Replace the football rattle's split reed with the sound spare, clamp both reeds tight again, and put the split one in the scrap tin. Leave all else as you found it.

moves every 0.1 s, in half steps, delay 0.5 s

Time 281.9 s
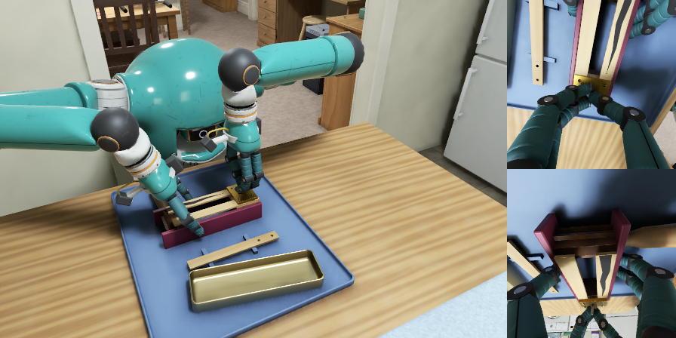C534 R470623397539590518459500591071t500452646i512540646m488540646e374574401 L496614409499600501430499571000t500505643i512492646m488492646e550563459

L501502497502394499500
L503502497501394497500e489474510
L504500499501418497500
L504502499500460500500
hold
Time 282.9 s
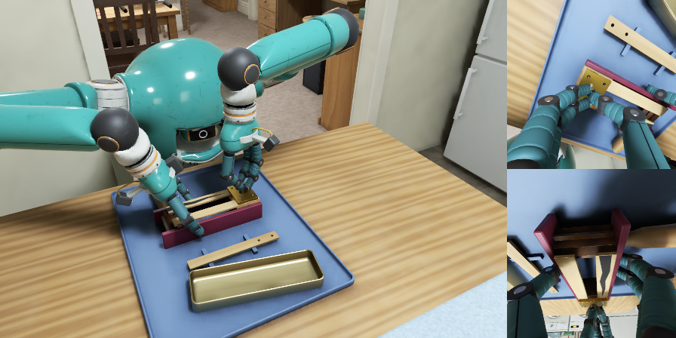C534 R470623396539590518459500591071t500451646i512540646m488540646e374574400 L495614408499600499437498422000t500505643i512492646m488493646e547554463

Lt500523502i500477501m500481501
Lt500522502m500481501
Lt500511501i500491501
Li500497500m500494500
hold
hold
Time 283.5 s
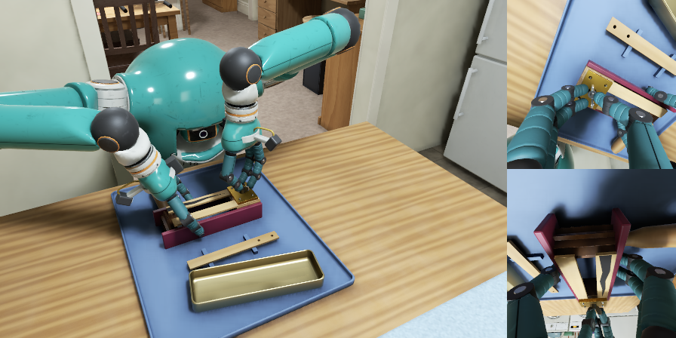C534 R470623396539590518459500591071t500452646i512540646m488540646e374574401 L496613408499600499437499422023t500520645i512478646m488481646e547554463

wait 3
L501500502
L503500503e506508498
L507498502e509512497
L509500501e509512497
L513500500e509506501
L516502498e510504503
L519500500e510502505
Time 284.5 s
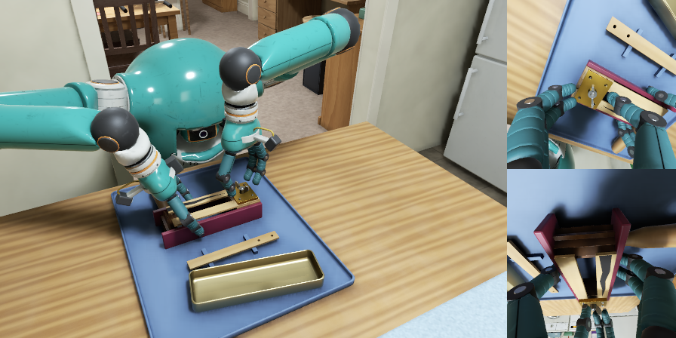C534 R470623396539590518459500591071t500451646i512540646m488540646e374574400 L496613409499600499437499423044t500531646i512470646m488470646e548555463

L522500503e516502509
L529500511499508498500
L534500520499514498500
L527500529502516499500
L512500534502516499500t500497499
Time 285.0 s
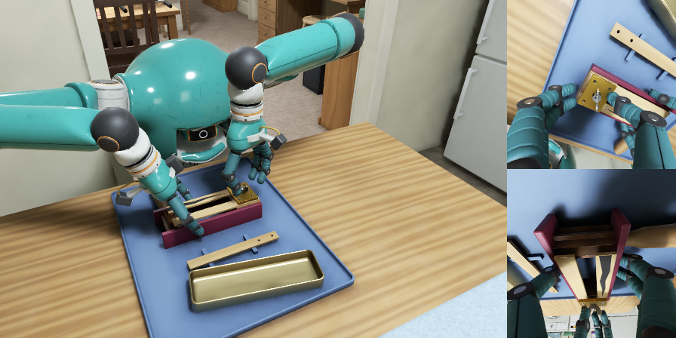C534 R470623396539590518459500591071t500452646i512540646m488540646e374574401 L499613409499600499437499423044t500531646i512470646m488470646e551557464

L492500532500518500500
L477498525500518500500t500496499
L466498512500518500500
L463500496500518500500
L469502477500516500500
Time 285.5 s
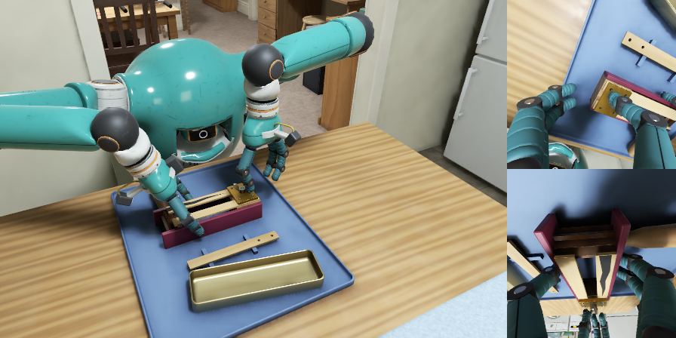C534 R470623396539590518459500591071t500452646i512540646m488540646e374574401 L506613414500600500429499429047t500534646i512470646m488470646e558557469

L479502463500516500500t500502501
L496502457500516500500t500503501
L512500456500516500500t500504501
L528500465500516500500t500504501
L539500478500516500500t500504500
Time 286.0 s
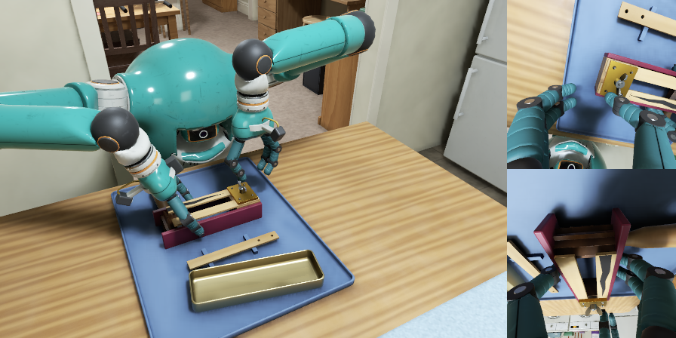C534 R470623396539590518459500591071t500451646i512540646m488540646e374574401 L499613417500600499418499442040t500528645i512470646m488470646e554557466

L543500496500516500500
L538500512500516500500t500499500e529498522
L524500527500516500500t500497500
L510500535500518500500t500495500
L492500532500518500500
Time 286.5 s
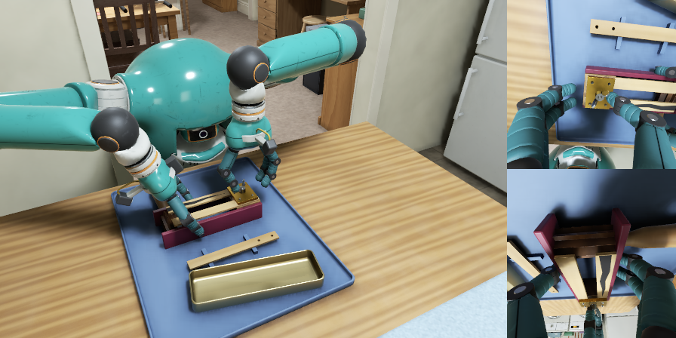C534 R470623396539590518459500591071t500451646i512540646m488540646e374574400 L501613407499600500410499456045t500532646i512470646m488470646e552561462

L478500527500518500500t500495499
L464500513500516500500
L460500495500516500500
L464500477500518500500t500502500
L475502464500518500500t500503501
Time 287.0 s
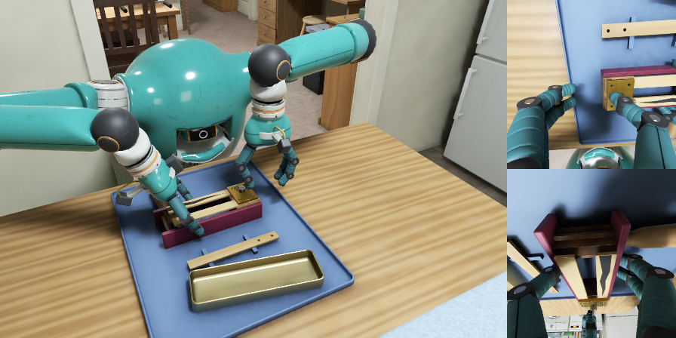C534 R470623396539590518459500591071t500452646i512540646m488540646e374574401 L508613412499600500404499471045t500532646i512470646m488470646e559560467

L492502458500516500500t500505501
L510500456500516500500
L525500464500516500500t500504501
L536502475500516500500t500502500
L540500494499516498500
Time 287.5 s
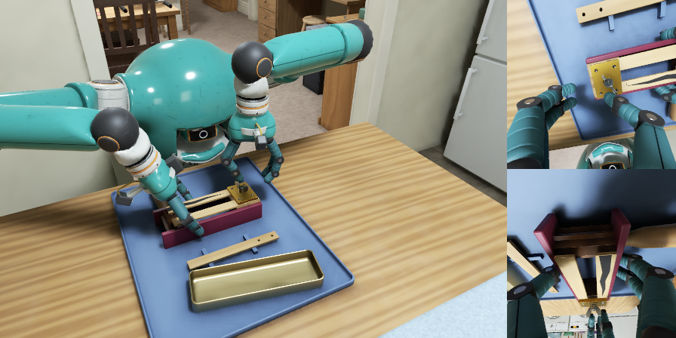C534 R470623396539590518459500591071t500451646i512540646m488540646e374574401 L499613412499600500401499487040t500527645i512470646m488470646e553561462

L537500510499516498500t500498500
L526500525500516500500t500496500
L512500534500516500500t500495499e528492524
L491500535500518500500t500495499
L474500528500518500500
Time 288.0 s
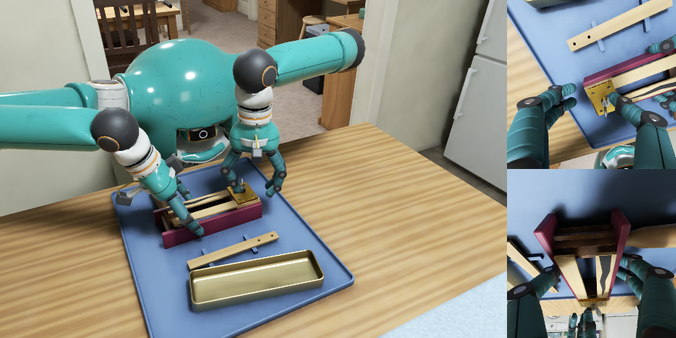C534 R470623396539590518459500591071t500451646i512540646m488540646e374574400 L504613403499600501400499503048t500535646i512470646m488470646e552564461

L462500513500518500500t500499500
L459500497500518500500
L463500479500516500500t500503501
L471500466500516500500
L487502458500516500500t500504501
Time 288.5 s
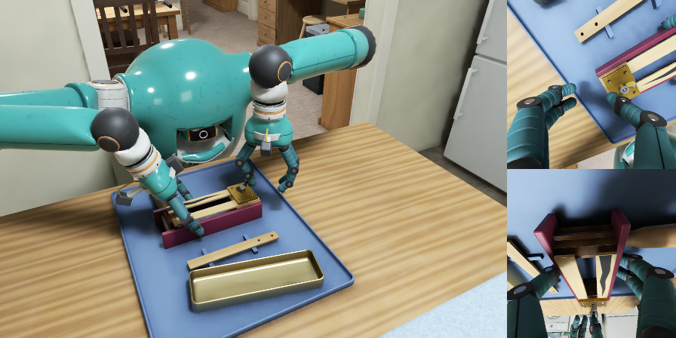C534 R470623396539590518459500591071t500451646i512540646m488540646e374574401 L507613410499600500402499519042t500529645i512470646m488470646e557563465

L506502456500516500500e473500484
L523500464500516500500t500502500e487496494
L534498475498516501500
L538502493498516501500
L537500508499516498500t500497499
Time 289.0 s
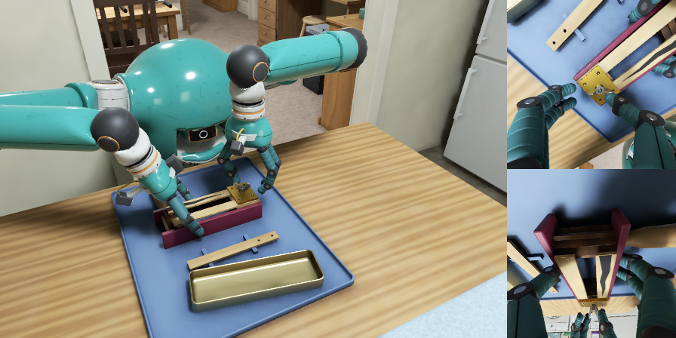C534 R470623396539590518459500591071t500451646i512540646m488540646e374574400 L498612406500600500406500535042t500530645i512470646m488470646e549564459

L526500525499518498500t500495499
L510500535500518500500
L492502537502518499500t500497500
L475502530502518499500
L461500516500518500500t500501501
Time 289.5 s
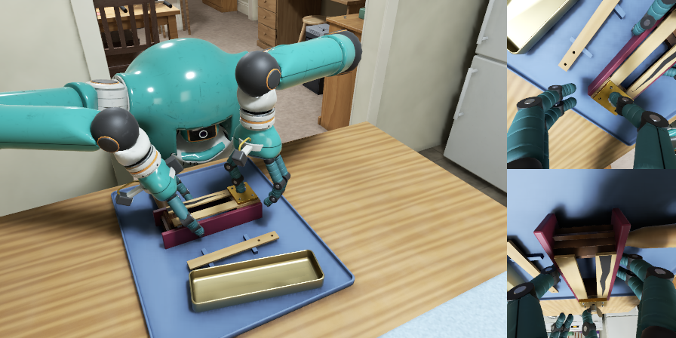C534 R470623396539590518459500591071t500451646i512540646m488540646e374574400 L505612400499600500413499549048t500535646i512470646m488470646e551564459

L458500500500516500500t500503501
L460500482500516500500t500504501
L469500466500516500500t500504501
L485500458500516500500
L502500457500516500500t500502500
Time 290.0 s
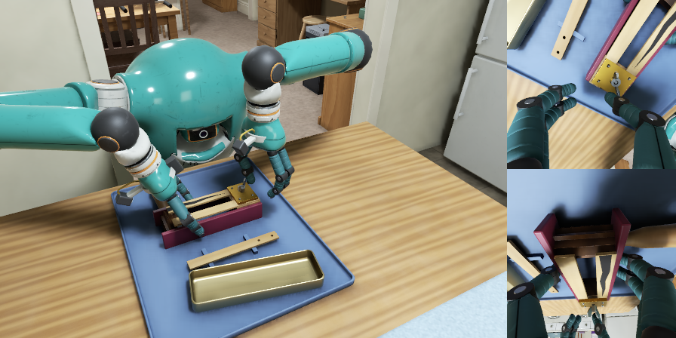C534 R470623396539590518459500591071t500451646i512540646m488540646e374574401 L504612408500600500422500563040t500527645i512470646m488470646e554564462

L519502464500516500500
L530502477500516500500t500499499
L536500494498516501500
L533500510498518501500t500499500e529494517
L522500526500518500500e533492522
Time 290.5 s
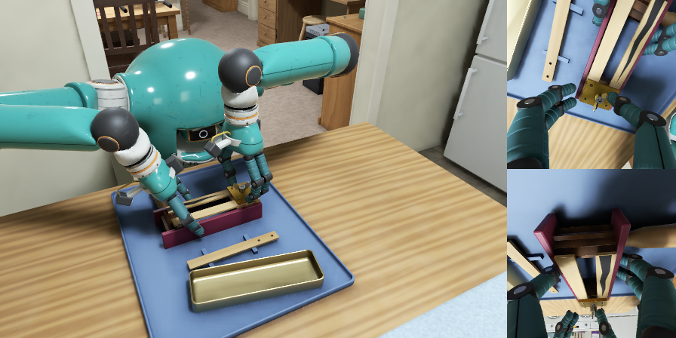C534 R470623396539590518459500591071t500451646i512540646m488540646e374574400 L496612401500600501433499574045t500532646i512470646m488470646e544566456

L508498535500516500500
L491500535500516500500
L479502531500516500500
L488500525
L501500521502502499500
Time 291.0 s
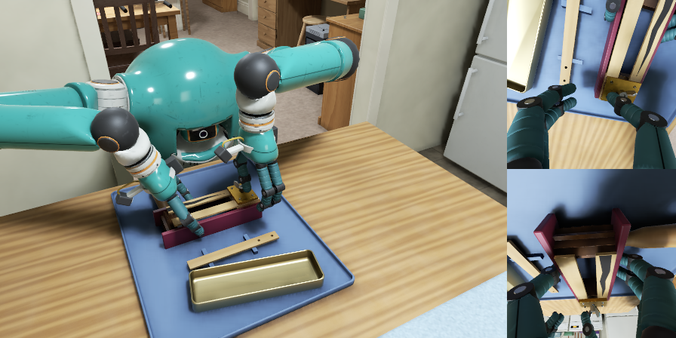C534 R470623396539590518459500591071t500451646i512540646m488540646e374574401 L504612399499600500446499584044t500531645i512470646m488470646e550566458

L506500511
hold
L500500500500500500500
hold
hold
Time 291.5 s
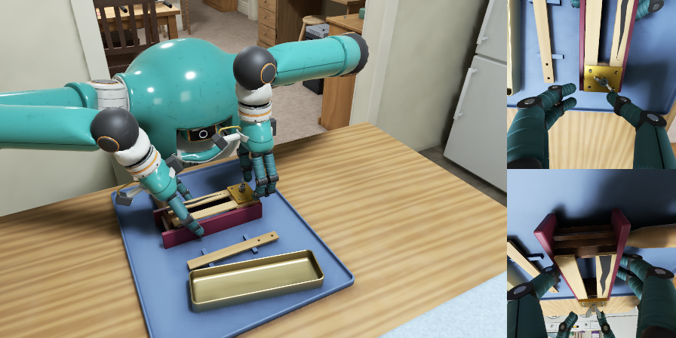C534 R470623396539590518459500591071t500451646i512540646m488540646e374574401 L502612408500600500456500590044t500531646i512470646m488470646e554566461

L494502500t500504500i500496500m500495500
L486502503t500512500i500488500m500488500
L482502502
L479502501
L476504498
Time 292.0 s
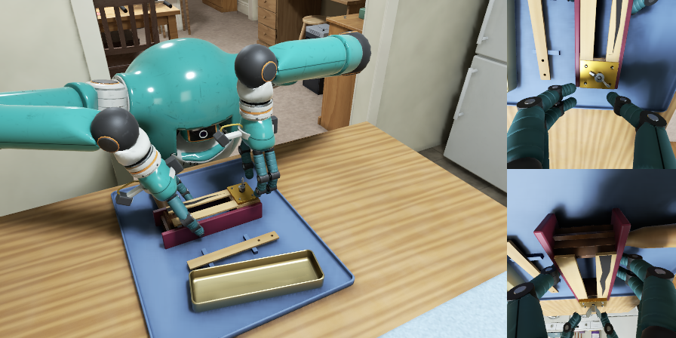C534 R470623396539590518459500591071t500451646i512540646m488540646e374574401 L503612409500600500457500590044t500531646i512470646m488470646e554565461

L476506493
L485512495
L495518498497500499500
L500520500
L502516499
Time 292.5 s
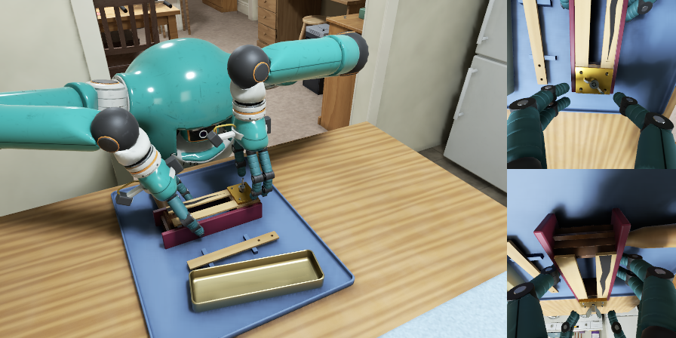C534 R470623396539590518459500591071t500451646i512540646m488540646e374574401 L498613409500600500456500590066t500542646i512459647m488459646e551565459

L500512500
L500508500
hold
hold
hold
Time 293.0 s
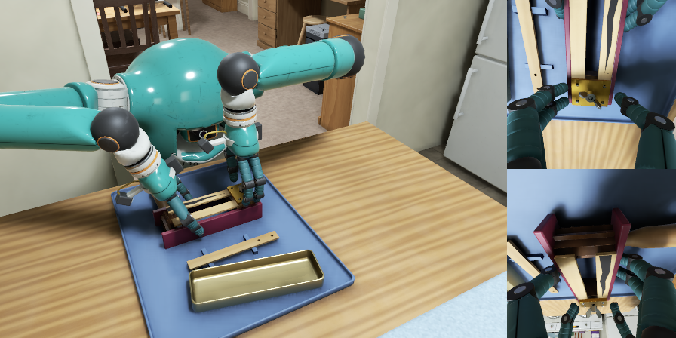C534 R470623396539590518459500591071t500451646i512540646m488540646e374574401 L496617408501600499456501590067t500543646i512458646m488459646e551567458

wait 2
Rt500527497i500478498m500478498
Rt500514502i500493502m500492502
Rt500495504i500513504m500511504
Rt500480502i500524502m500528501
Rt500477499i500528499m500527499
Rm500520497 L500500500
R500500500t500490498i500514497m500512497
Rt500494498
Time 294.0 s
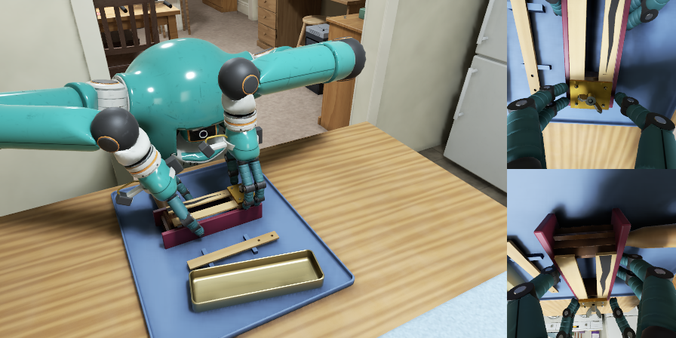C534 R470623396539590518459500591073t500451646i512541648m488542648e374574401 L496618408501600499457501590067t500543646i512458646m488459646e551568458

Rt500496499
R499496498t500511499i500492499m500492499 L499500498t500495500i500505500m500505500
R497488497i500488500m500489500
R495482498m500489499 L499500498500502500500t500495500i500505500
R492482496t500508499i500490499m500489499 L499500498t500495500i500505500m500500501
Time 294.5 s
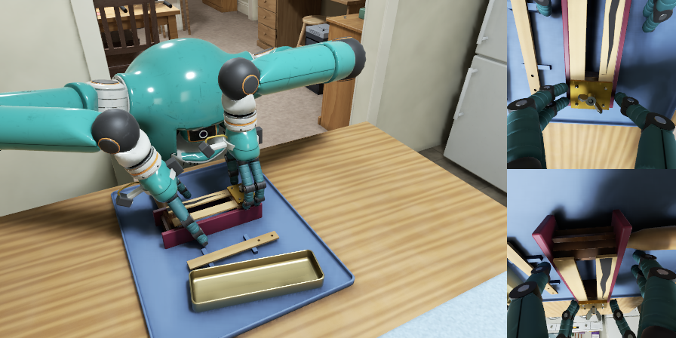C534 R470624396539590518459500591126t500428647i512571648m488571647e374574400 L496618408501600499457501590067t500543646i512458646m488459646e551568458

R492480496t500506500i500491500m500496500 Lt500495500i500505500m500499500
R494478496t500506500i500497499m500495500 Lt500499500i500501500m500501500
R494480496t500501500m500498500 Lt500496499i500502500m500504500
R494480494t500498500i500498500m500494500 Lt500492498i500505499m500507499
R492480494t500498500m500497500 L500498500t500489498i500508499m500509499
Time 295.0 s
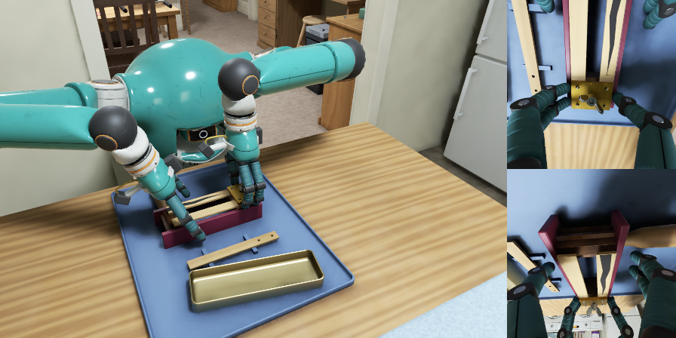C534 R469621396539590518459500591107t500438646i512562647m488562647e373573401 L496618408501600499457501590059t500538646i512462647m488462646e550568458

R492480496t500501500 L500496500m500507499
R494480496t500507501i500494501m500495501 L500492500t500488498i500510499m500508499
R494480496t500502500i500499500m500499500 L500490500m500509499
R494480496t500506500i500496500m500496500 L500488500
R494482496t500499499i500502499m500503499 L500486500
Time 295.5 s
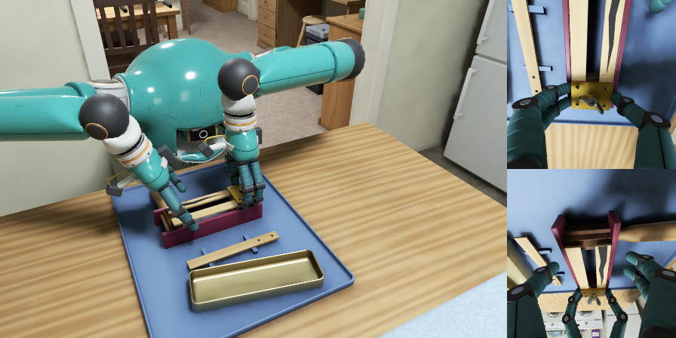C534 R467616395539590518459500591096t500442646i512556646m488555646e372572402 L496618408501600499457501590054t500536645i512464646m488464646e550568458

R495488498m500503500 L500488500
Rm500503500
Rt500499500
R500500500
hold
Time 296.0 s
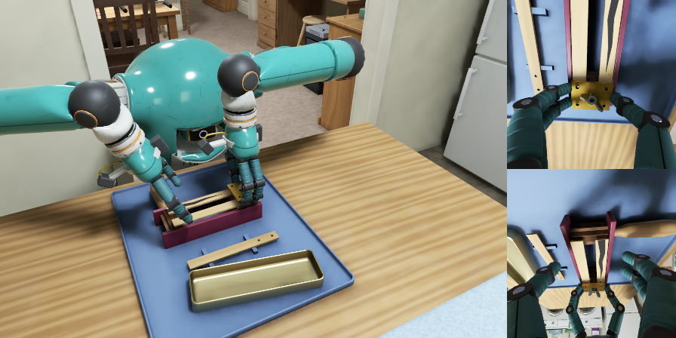C534 R465610393539590518459500591087t500447646i512551647m488551647e371571403 L496615408500600499457501590053t500535645i512465647m488465646e550567458

hold
R506500504497500503500t500510500i500491500m500491500 L500492500
R512500509496500508500t500513496i500487496m500488497 L500486500
R514502510495500510500i500487495m500488496 L501480504
R514502510493500511500t500507496i500486487m500487488 L502480512
R515500514495498510500t500504495i500488487m500487486 L502484523
R515500514495498510500t500509492i500489490m500489489 L502492535
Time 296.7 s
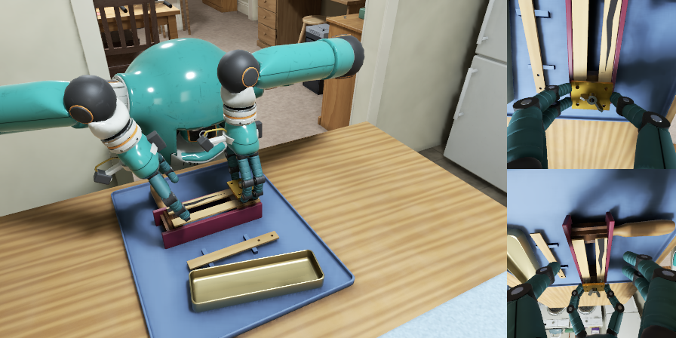C534 R465609393538591517459500591089t500446646i512553646m488553647e372571402 L496614408501600499457501590053t500535645i512465647m488465646e550566458

R515502512495500510500t500512488i500490495m500490494 L501496546e525488523
R515502512493500511500t500510491i500490499m500491498e530484494 L501500552e528488526
R515502512493500511500i500494499m500494499e530482496 L503500552e528492524
R515500514496500512500t500503499i500495500m500495500 L504498554e528494524
R515502512496500512500t500503500i500497500m500496500 L504498554e525494523
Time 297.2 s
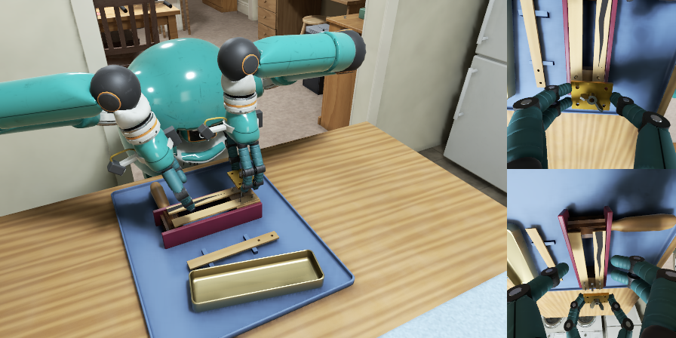C534 R469610396529595513458500591052t500461639i512531632m488531632e379569399 L496610413501600499457501590053t500535645i512465647m488465646e552564461

R515502512495498510500t500504500 L501498552e523492524
R513502512495498510500t500505500 L500500549
R515500512495500510500t500505500 L503500544
R515500512495500510500t500506499i500498499m500498499 L503500533
R515502514495500510500t500500499i500499500m500499500 L501500521
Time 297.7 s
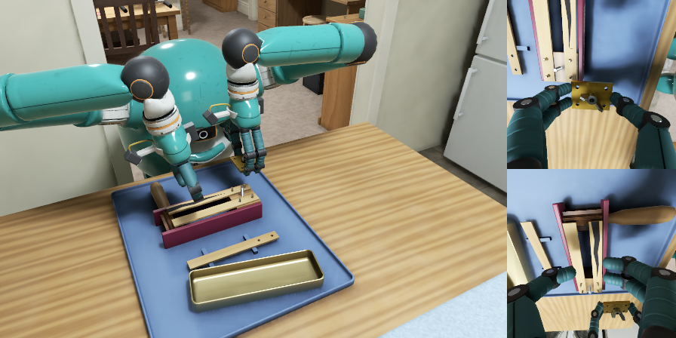C534 R473610400518598508458500591032t500472630i512521631m488522631e388565398 L497610427501600499457501590053t500535645i512465647m488465646e559561467

R515502512495500510500t500502499i500498499m500498499
R515502512495498510500t500500501i500501500m500501500
R515502512495498510500t500501501
R512502509495500510500
R506500504
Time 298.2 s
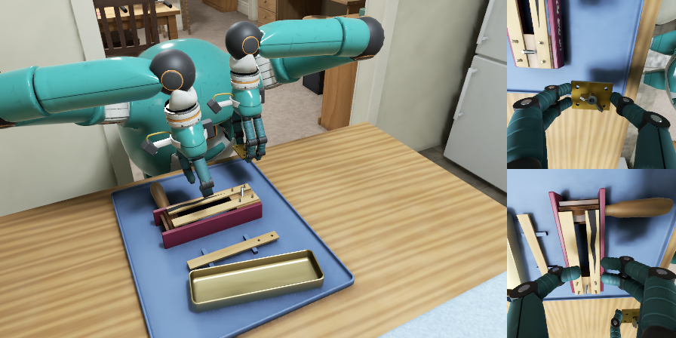C534 R476610403508600504458500591023t500479629i512519630m488519630e397562397 L498610438501600499457501590053t500535645i512465647m488465646e563560471

R501500502
L500498500
hold
hold
hold
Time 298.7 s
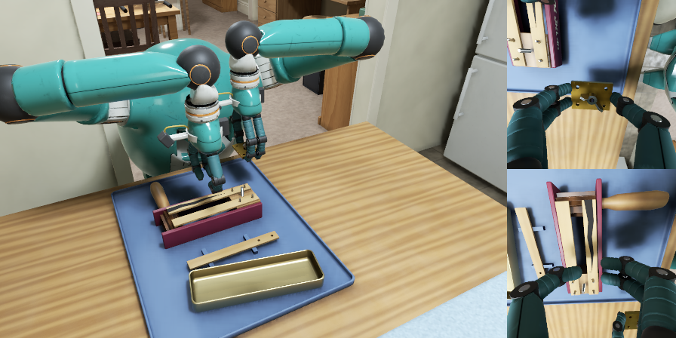C534 R479611405500600500457500590024t500479630i512520630m488520630e406560397 L498610438500600499457501590053t500535645i512465647m488465646e563560471

R503510501
R503520503
R503526503 L500500500
R503528501
R503526501
R501524502
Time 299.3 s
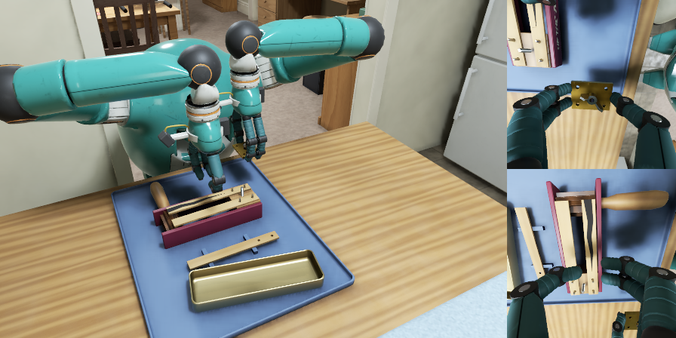C534 R479612406500600500457500590024t500479630i512520630m488520630e406560396 L498610438501600499457501590053t500535645i512465647m488465646e563560472

R500520500
R499516498
R500510500
hold
hold
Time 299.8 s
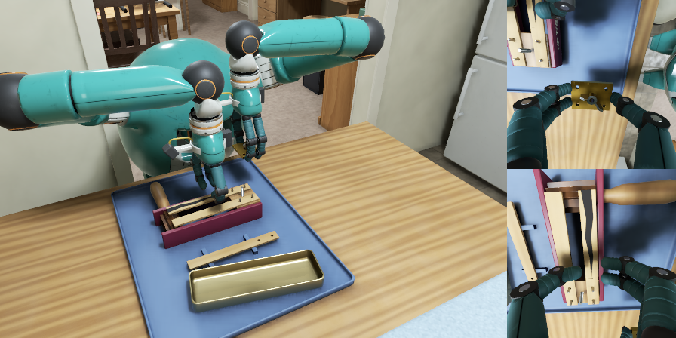C534 R480619406500600500457500590024t500479630i512520630m488520630e406563395 L498610438500600499457501590053t500535645i512465647m488465646e563560471

hold
Rt500505500i500495500m500496500
hold
Rm500496500
Rt500503500i500495500m500496500
Rt500499500i500495500m500496500
Rt500497500i500501500m500496500
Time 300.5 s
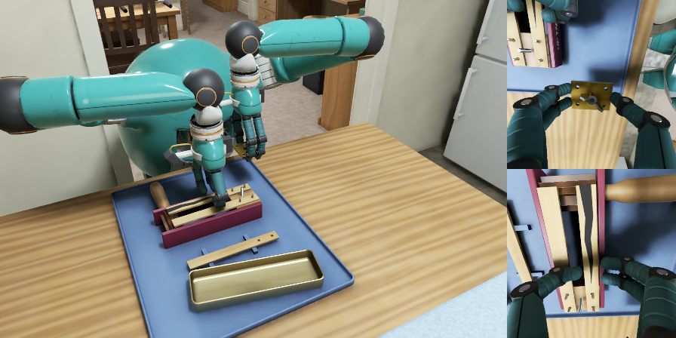C534 R480621406500600499457500590023t500479629i512520630m488520630e406564395 L498610438500600499457501590053t500535645i512465647m488465646e563560471

Rt500500499i500499499m500500499
Rt500503498i500499499m500500499
Rt500503499m500500499
Rt500503499i500497499m500498499
hold
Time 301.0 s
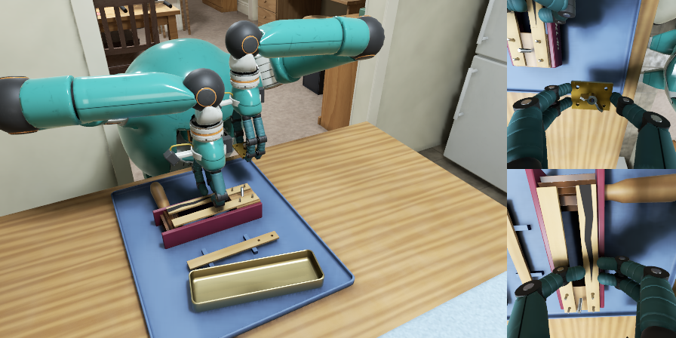C534 R480621406500600500457500590015t500482629i512514631m488514630e406564395 L498610438501600499457501590053t500535645i512465647m488465646e563560471

Rt500503499m500497500
Rt500504499i500497499
Ri500496498m500497499
R500500500t500505498i500495498m500496499
R500494500
R500486500t500506497i500494497m500495498
R500478500
R501474497
R504470492
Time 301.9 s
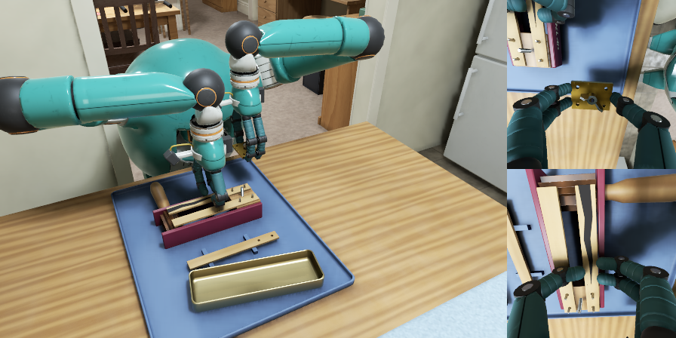C534 R480621406500600500457500590014t500483629i512514630m488514630e406564395 L498610438500600499457501590053t500535645i512465647m488465646e563560471

R509472484501502497500e502486506
R517484464501504496500
R525496445502508495500
R534502429502510495500t500507496m500495498
R539502418502510493500
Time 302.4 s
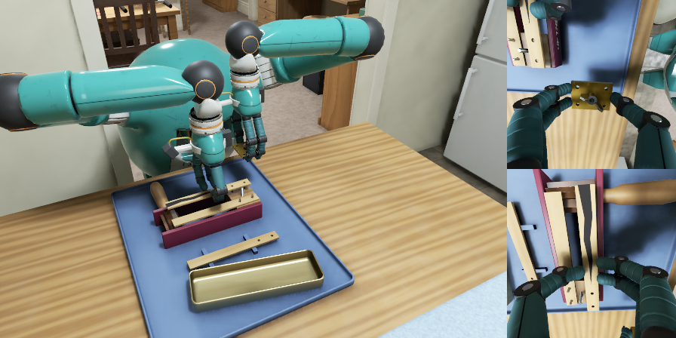C534 R480616406500600500457500590014t500483630i512514630m488514630e407562396 L498610438501600499457501590053t500535645i512465647m488465646e563560471

R540502416503512490500
R540504416503512490500
R542502415501512491500
R541502418501512491500
R539502423501510491500e550512504
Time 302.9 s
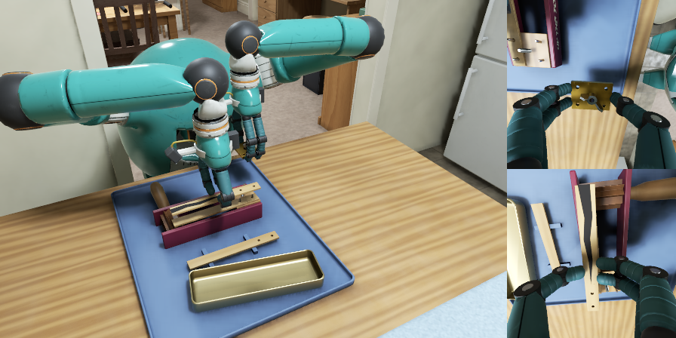C534 R487613392504600502463500593014t500483630i512514630m488514630e411564395 L498610438501600499457501590053t500535645i512465647m488465646e563560471

R533502431501510491500e549508506
R523506452500508494500
R515512471499506496500
R508518487499504496500
R504518494499504496500
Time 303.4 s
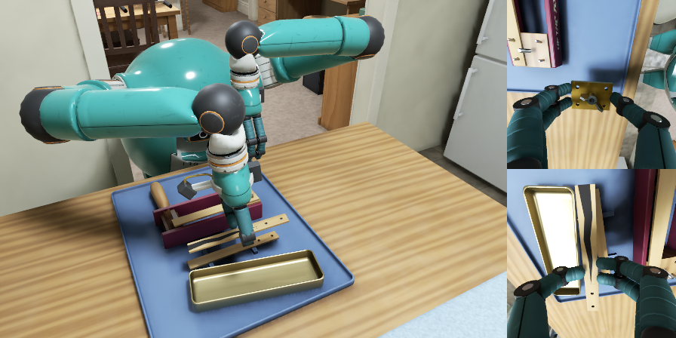C534 R498613369513599505473499596014t500483630i512514630m488514630e424569394 L498610438501600499457501590053t500535645i512465647m488465646e563560471

R501512497
hold
hold
R500498500
hold
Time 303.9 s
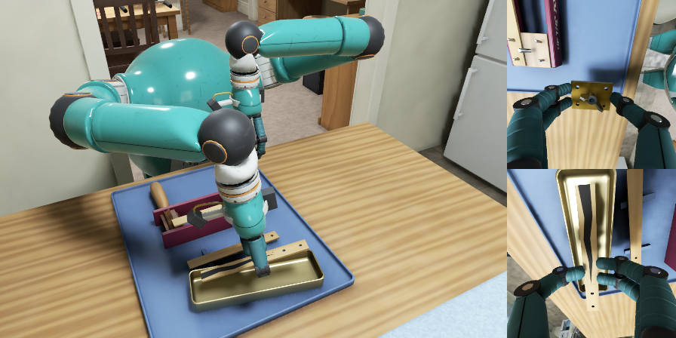C534 R503617359518598504479499598014t500483630i512514630m488514630e429572394 L498610438501600499457501590053t500535645i512465647m488465646e563560472

hold
R500502500
R503508503502498499500
R506516504502496499500
R506520504
R503524503
R500524500
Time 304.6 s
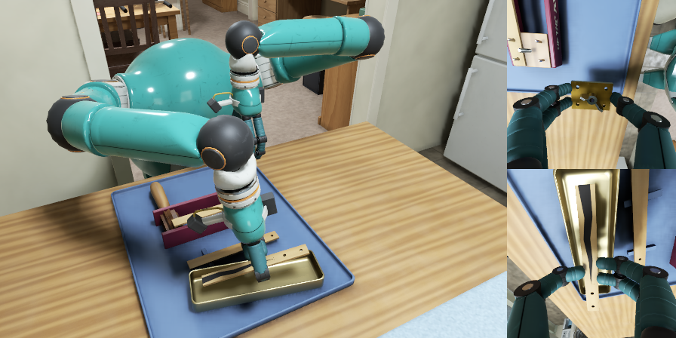C534 R503617359518598504480500598014t500483630i512514630m488514630e429572394 L498610438500600499457501590053t500535645i512465647m488465646e563560472

R500520500
R500510500
R500504500
hold
hold
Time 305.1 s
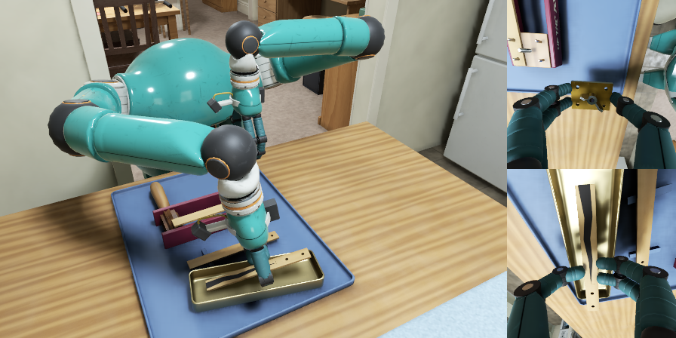C534 R504623360518598505478499598014t500483630i512514630m488514630e429575393 L498610438500600499457501590053t500535645i512465647m488465646e563560472

Rt500506497i500495498m500497499
Rt500502499i500498499m500499500
Rt500499500i500501500m500501500
Rt500497500i500502500m500502500
Rt500496500i500504500m500504500
Rt500497500i500504500
